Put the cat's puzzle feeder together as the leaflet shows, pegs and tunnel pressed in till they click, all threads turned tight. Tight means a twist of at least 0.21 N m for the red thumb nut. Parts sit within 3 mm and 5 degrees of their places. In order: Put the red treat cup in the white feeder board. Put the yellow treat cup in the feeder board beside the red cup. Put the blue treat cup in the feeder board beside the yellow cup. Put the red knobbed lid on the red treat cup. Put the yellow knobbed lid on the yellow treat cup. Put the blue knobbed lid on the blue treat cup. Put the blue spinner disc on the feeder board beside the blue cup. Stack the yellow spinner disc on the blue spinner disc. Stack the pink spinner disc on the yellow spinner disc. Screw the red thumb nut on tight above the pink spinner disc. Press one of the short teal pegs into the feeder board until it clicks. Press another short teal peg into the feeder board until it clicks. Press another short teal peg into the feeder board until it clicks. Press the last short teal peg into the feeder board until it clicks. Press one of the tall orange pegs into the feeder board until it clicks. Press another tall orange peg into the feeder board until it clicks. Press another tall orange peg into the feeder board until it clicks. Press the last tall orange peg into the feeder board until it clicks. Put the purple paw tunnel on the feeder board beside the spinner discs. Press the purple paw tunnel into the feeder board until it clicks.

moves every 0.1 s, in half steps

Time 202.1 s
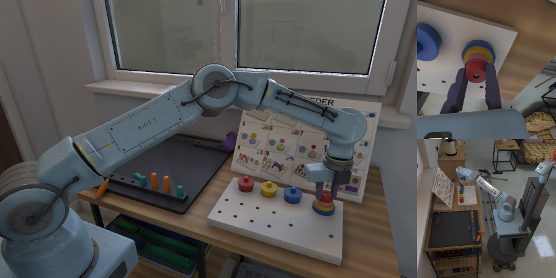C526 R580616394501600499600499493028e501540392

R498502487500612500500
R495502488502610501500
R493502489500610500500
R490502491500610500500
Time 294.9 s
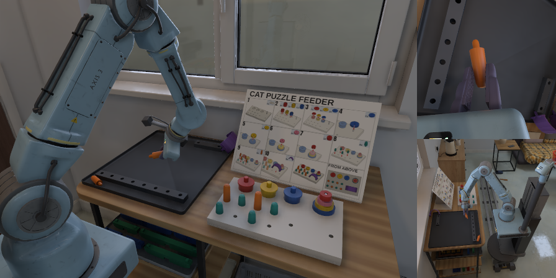C526 R461604441448579533492457590018e462495389

R582486434534478467500
R579494435532478466500
R579498435529478463500
R582500432527476460500
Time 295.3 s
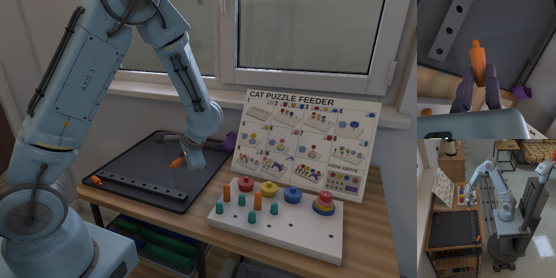C526 R479602426463581545464443574018e467492374

R582500434525476462500
R582500434525476460500
R582500432523478459500
R581500431520478456500
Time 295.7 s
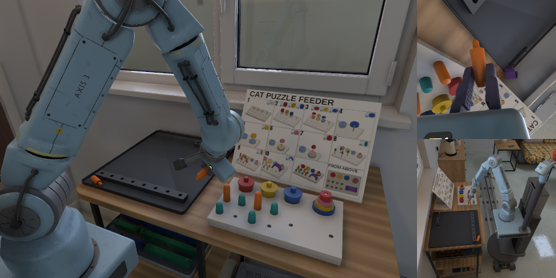C526 R495602413476581554438445556018e472492359

R580498433518478455500
R582496432516478455500
R583498430515478454500e520512437
R581498431513478454500e518516436
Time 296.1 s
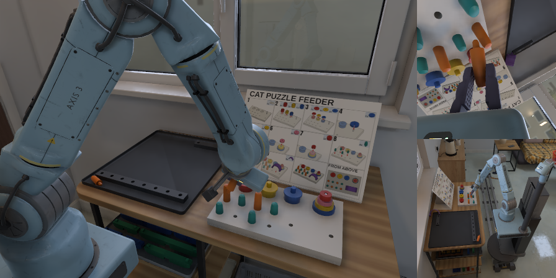C526 R515602396495578562412467534018e477494345

R582496434511478453500e519522428
R574506438509482457500e524530426
R562518448510484463500e528536431
R542536465506490475500
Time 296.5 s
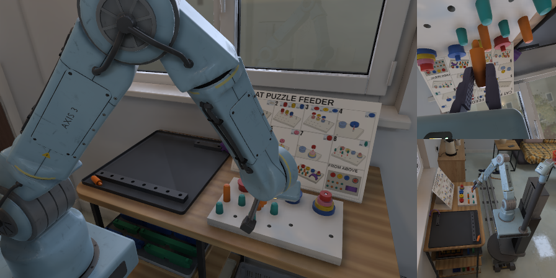C526 R530603383509573568402493520018e482501330

R520546483502496488500
R506544495
R501536498501500498500
R500518500
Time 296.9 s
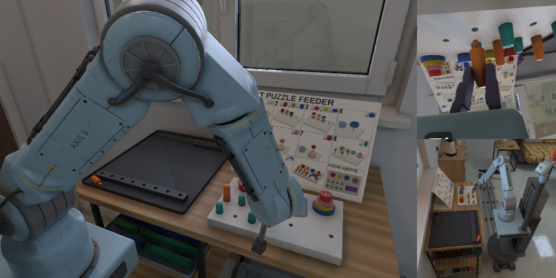C526 R534612380512571569401501517018e489508323

hold
hold
hold
R500502500
R498506499499500504500
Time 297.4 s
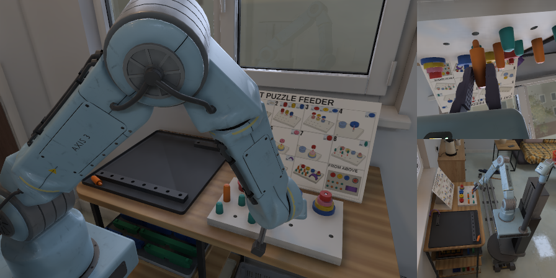C526 R534614380512571570401501517018e489509323

R497508497496500507500
R499510497
R500512500
R500512500
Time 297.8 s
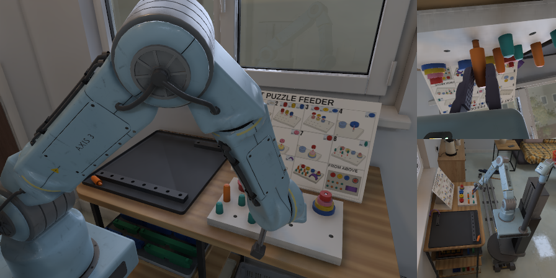C526 R534616380510572568401498517018e490510325

R500510500
R500512500
R500514500
R500514500
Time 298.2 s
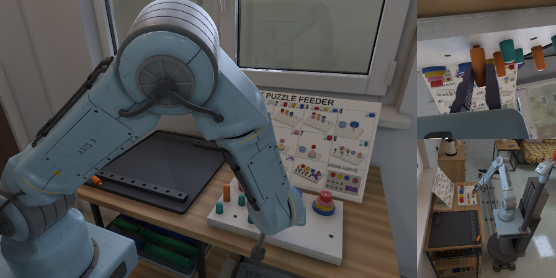C526 R534618379511572568401499517018e492512323

R500514500
R500518500
R500518500
hold
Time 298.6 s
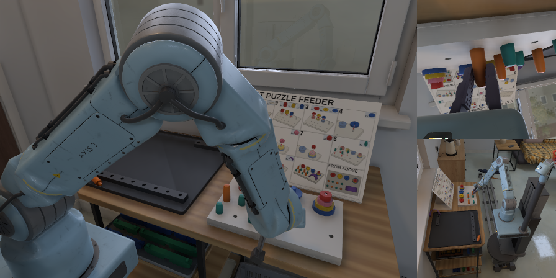C526 R534619379511572569401499517018e493513322

R500506500
R500502500
R500498500
hold
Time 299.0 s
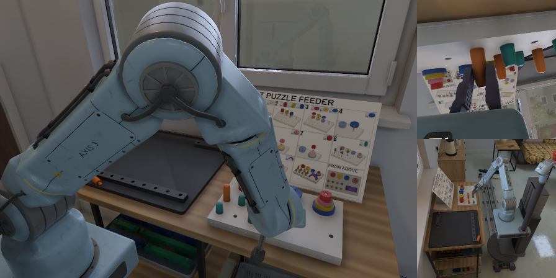C526 R534619380511572568401499517018e492513323

hold
R500498500500500500511
hold
hold
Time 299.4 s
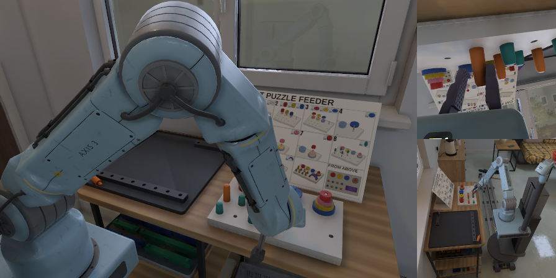C526 R534619380511572568401498517030e492512323

hold
hold
R498496499
R496490501
R496478501
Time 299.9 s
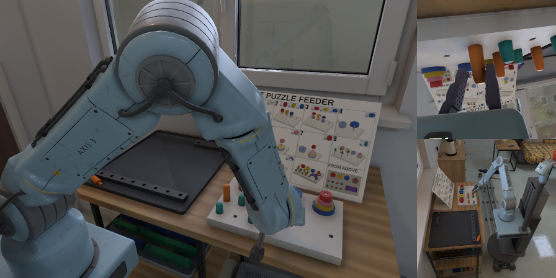C526 R533618380511572568401499517030e492511323

R495464503
R486448510498496499500
R471446524492492499500
R448466544484488499500
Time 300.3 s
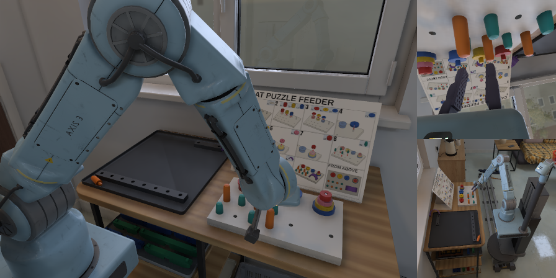C526 R530608382509574567401499514030e484502329

R429488559480484498500
R419498564478482497500
R416500561477480499500
R412500560477480499500
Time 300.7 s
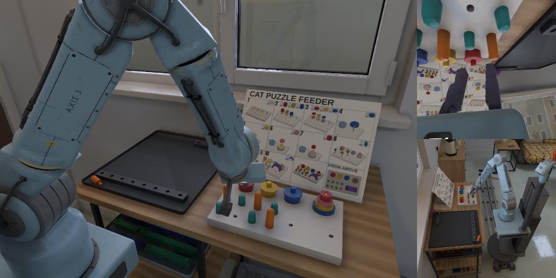C526 R511606397501585553400502499030e477494344

R411500556479480500500
R410502551479478500500
R408502553477478501500
R406500550479478502500
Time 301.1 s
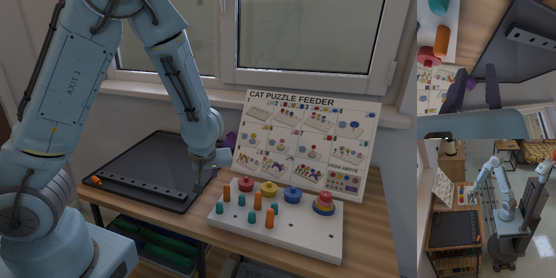C526 R493606407495592540401501485030e467489360

R405500548479478502500e450484564
R407502542478478503500e458490554
R407502542480478504500e458494552
R403502541480478504500e461496551
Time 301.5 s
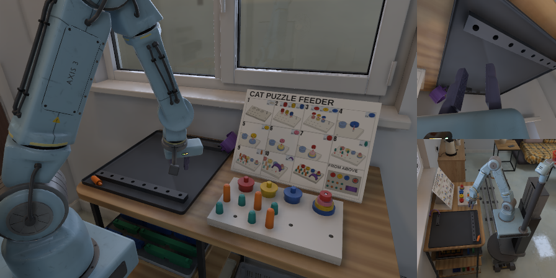C526 R469607418487597521406495466030e456486373

R404504539480478504500e463500549
R405506535480480504500e460504552
R403508534480480504500e459506556
R402510532480478504500e460510559
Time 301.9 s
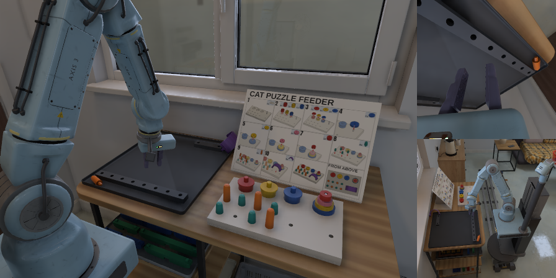C526 R448608426483598503413486453030e447487385

R400514529481478507500e464516560
R400516525481478509500
R400518523482478509500
R399522520482478509500
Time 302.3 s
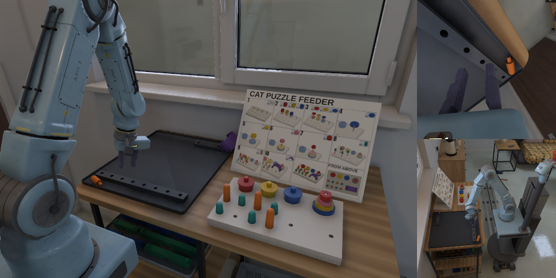C526 R425612432478596486423474442030e440491398

R405524516483480507500
R412530512485484508500
R422534509487486508500
R455534503492492504500
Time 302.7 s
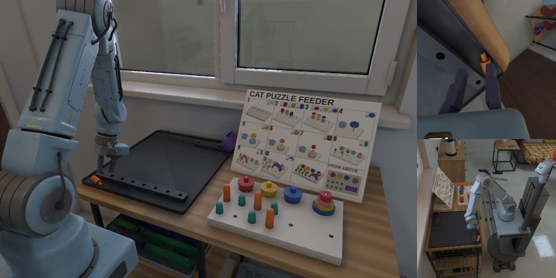C526 R409618434476593473432464437030e433499411

R482528496
R497516497
hold
hold
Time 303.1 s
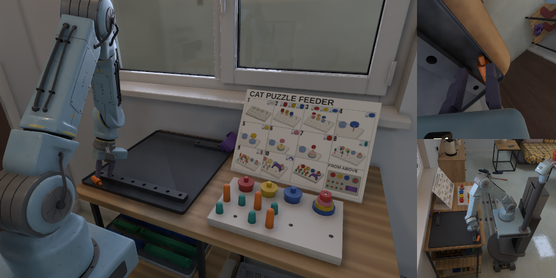C526 R407622434476593472432463436030e433502415

R497510497501500503488
R494522494
R494526492
R496524492
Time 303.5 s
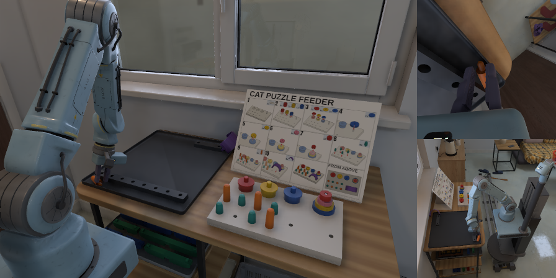C526 R405626433475593473433463436018e433504417

R499516496
R500510500
hold
hold
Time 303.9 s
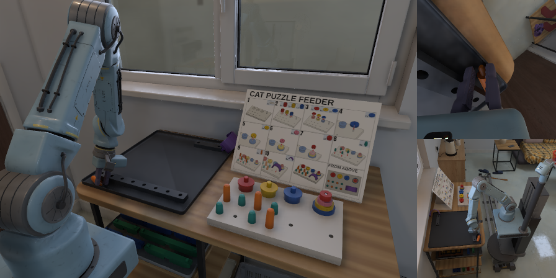C526 R405628432475593473433463436018e434506419

R500500500500500500482
hold
hold
hold
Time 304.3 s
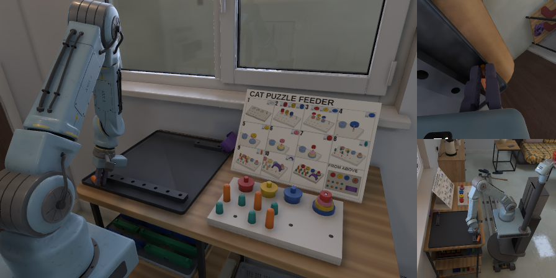C526 R405628432475593473433463436009e434506419

hold
hold
hold
hold
R503484503
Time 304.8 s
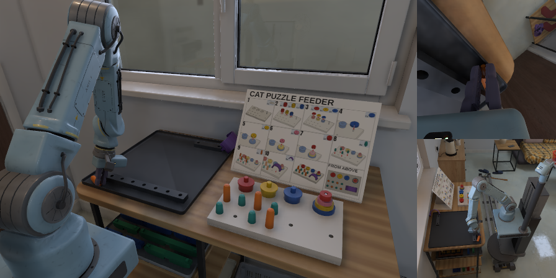C526 R405628432475593473433463436008e434506419

R506468506501500498500
R510466516502504494500
R512472527506510489500
R518484550513522479500
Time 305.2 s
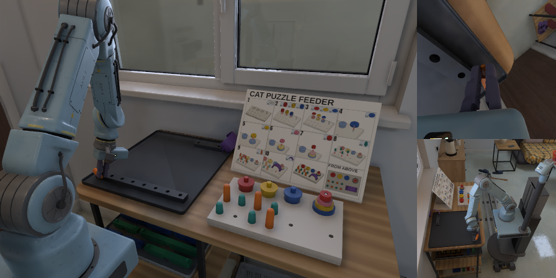C526 R407622436478594475429467438008e431501414

R523494568519534468500
R525502573522536465500
R523510566521532467500
R515522545515522480500
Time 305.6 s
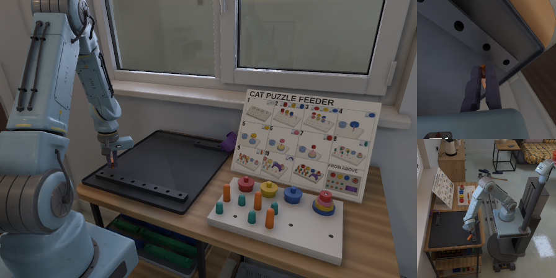C526 R412621449494599491412491453008e417500415

R507534523509512490500
R504534508
R502526501501502498500
R500516500
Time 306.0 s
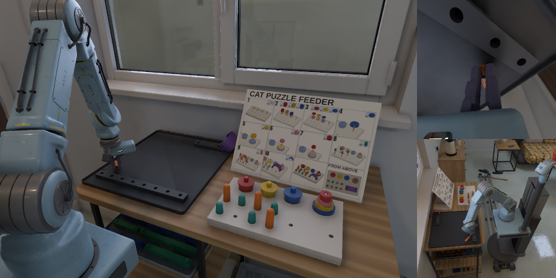C526 R413628453501600497408500460008e413504419

hold
hold
R500500500
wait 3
R500500500500500500511
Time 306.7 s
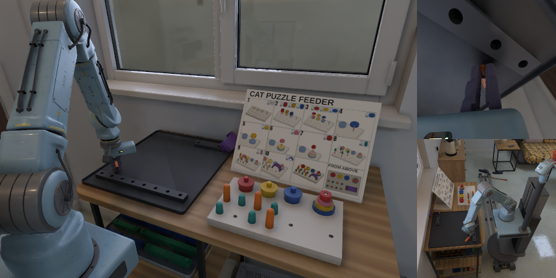C526 R414629453501600497408500461008e413504419

hold
hold
hold
hold
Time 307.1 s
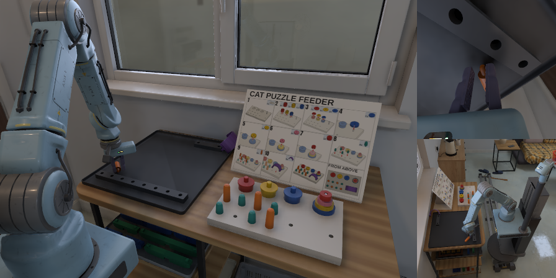C526 R414629453501600497408500461019e413504419

R498498499
R494496498
R494486498
R497474501498500499500
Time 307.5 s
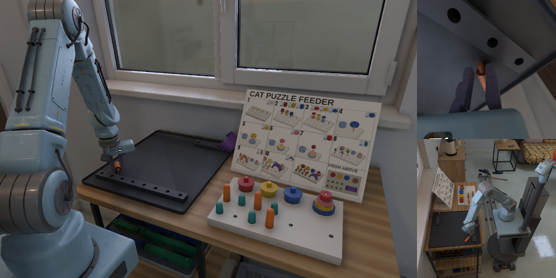C526 R413627453501600497408500461019e412503418

R497472503489498496500
R495478509478498491500
R491484514465500485500
R491488516457500482500
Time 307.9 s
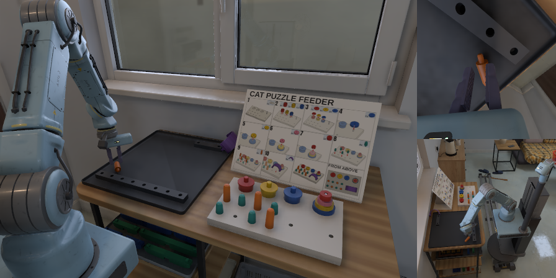C526 R411621455510597477408500460019e408504419

R490490518454500479500
R490490518454500479500
R490492518455500482511
R490494518455500482500
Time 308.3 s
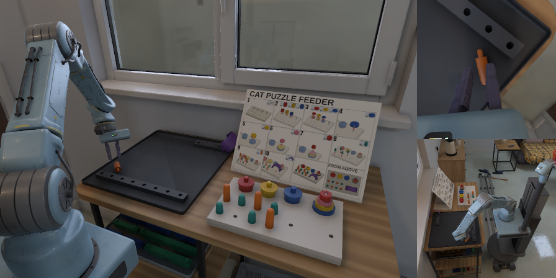C526 R409619459523581447408500461024e400517429

R491496516457500482500
R493508510472498489500
R499520504487498496500
R501516498494500498500
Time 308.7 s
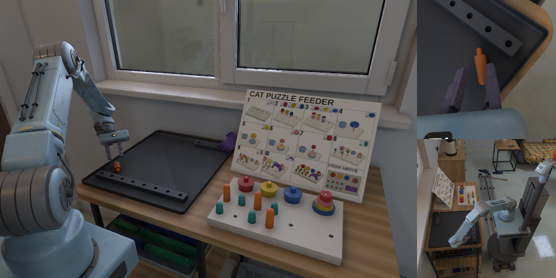C526 R408621461529569434408500460030e396530436

hold
R500500500
hold
R502502501500500500497
R502508501
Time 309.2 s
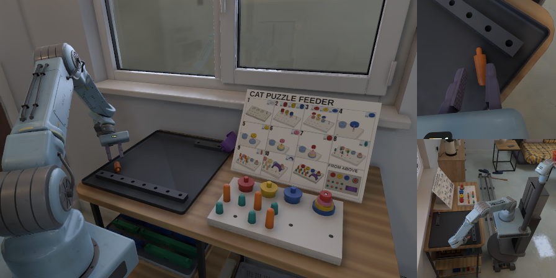C526 R408622461529569433408500460028e396531436

R504516501500502500500
R504524501
R503530499500502500500
R500528500
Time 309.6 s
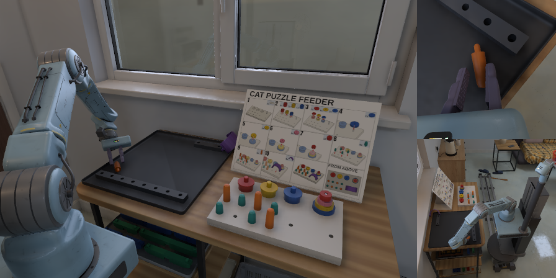C526 R409627461528568433408500462027e396534438

R500520500
R500512500
R500506500
hold
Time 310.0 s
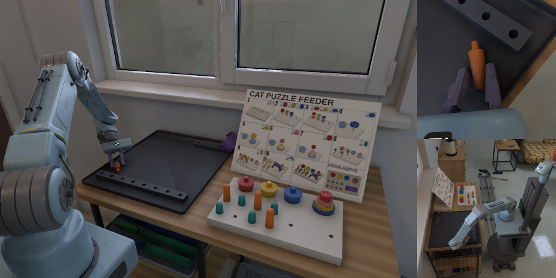C526 R409629461528569433408500462027e396536439

hold
R500500500500500500473
hold
hold
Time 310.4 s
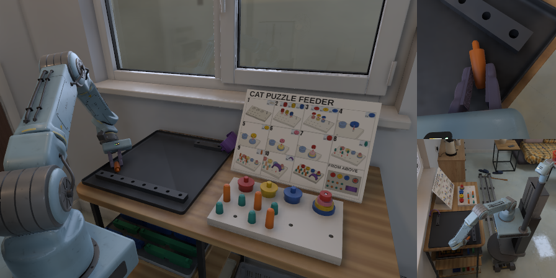C526 R409629461528569433408500462020e396536439

hold
hold
hold
hold
hold
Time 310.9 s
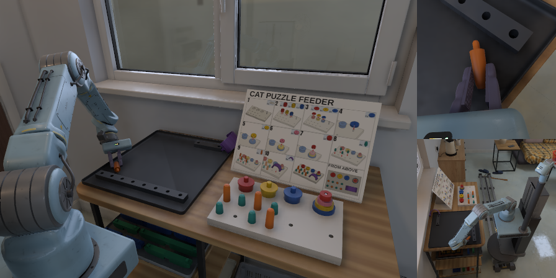C526 R409629461528569433408500462019e396536439

R500484500
R503462499
R511436497506502500500
R527422494515502500500
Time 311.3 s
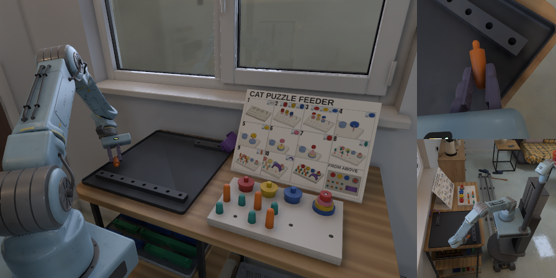C526 R410622461528570434407501462019e397530436

R555432484525502500500
R582450473536504499500
R592464468542506499500
R592468466545506497500e538414428
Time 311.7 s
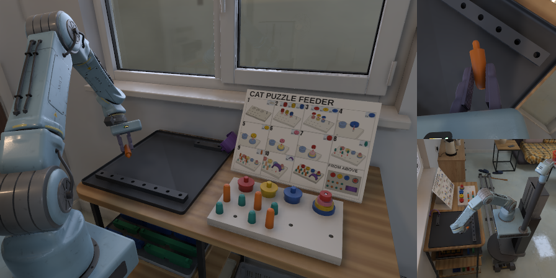C526 R426610456526584453406510466019e406509423

R595472465547508498500e539422424
R592476462546508500500e544432426
R594482456546508502500e546440427
R590488453544508501500e548450429
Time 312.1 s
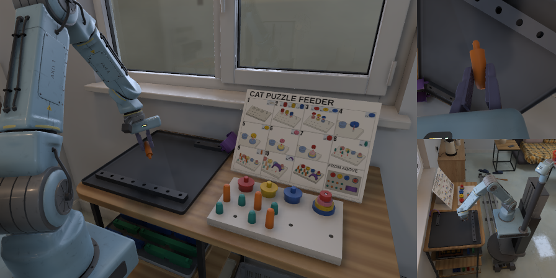C526 R447605447524596483405520478019e416493407

R588494448544510501500e553458433
R582496446541510503500
R564498457531506501500
R550498468523504501500
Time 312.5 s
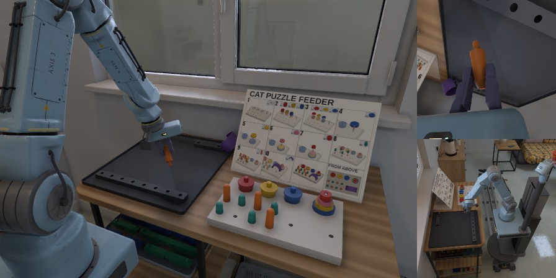C526 R464604436522597510403523490019e428486394

R539498475518504502500
R539500475518504504500
R537500476516504503500
R533500477514504502500
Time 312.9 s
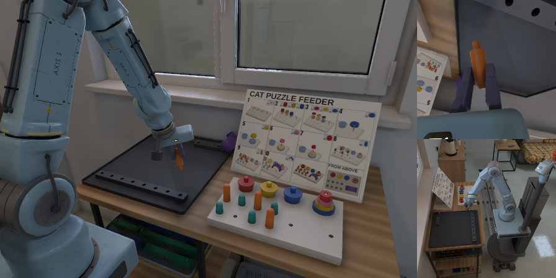C526 R472604431520595521403522496019e438484386

R530498478512504502500
R532498479512504502500
R532500479511502504500
R531500476513502504500
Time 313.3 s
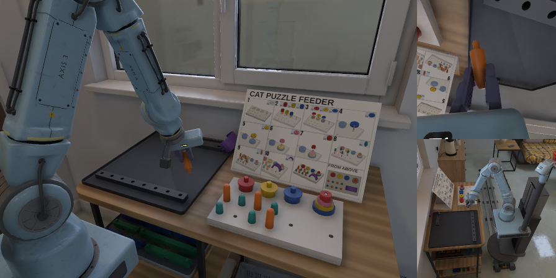C526 R480603425519593531402520501019e448484378

R531498476514504502500
R528498477512504502500
R529500476511502504500
R529500474511502504500
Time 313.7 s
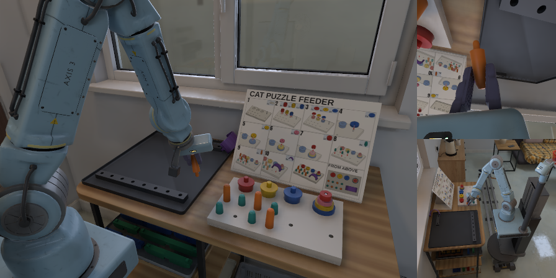C526 R486603420518590539402518505019e458485367

R529498474511504504500
R529498474511504504500
R531498468513502504500
R532498464513502504500
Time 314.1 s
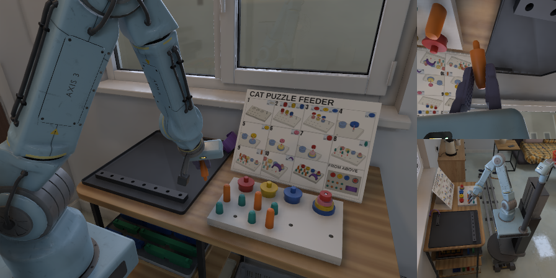C526 R493603414517587547401515508019e468488353

R535498463513504504500
R535498463515504505500
R537498457517504505500
R540496452517504505500
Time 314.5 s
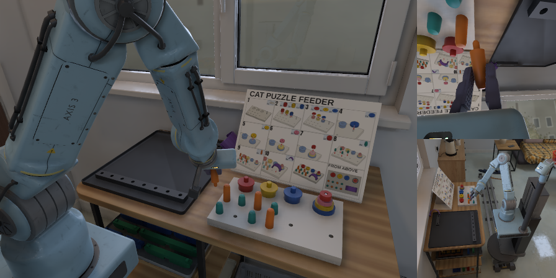C526 R501602405515582556401510512019e476495332

R544496447519504506500
R548504440520504509500
R547516439522504509500
R533534456517502505500
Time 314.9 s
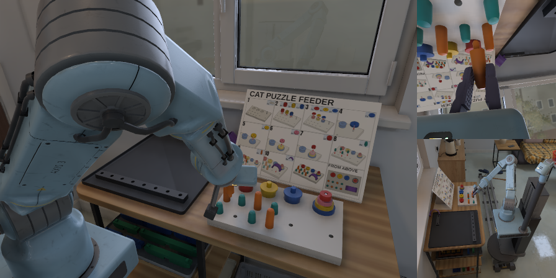C526 R511604392512573567401502516019e481512302

R517548478508502502500
R506548494
R501536498500500500500
R500518500
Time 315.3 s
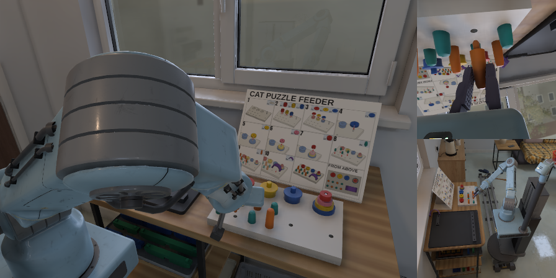C526 R513613389512571570401500517019e487522298

hold
R500500500
hold
hold
R500504500
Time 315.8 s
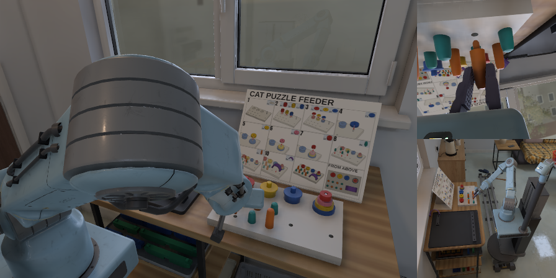C526 R513614389512571569401500517019e487522298

R500510500
R500512500
R500512500
R500510500
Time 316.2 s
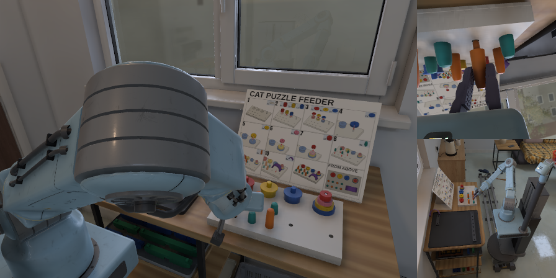C526 R513616389512571569401500517019e489523299

R500510500
R500512500
R500514500
R500514500
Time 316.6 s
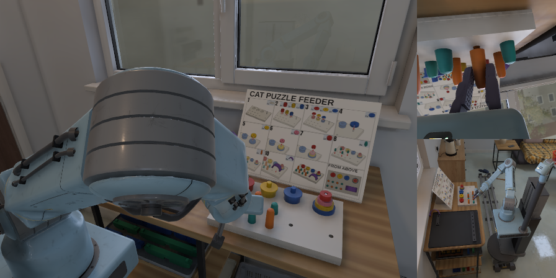C526 R513618389512571570401500517019e490524299

R500514500
R500516500
R500518500
hold
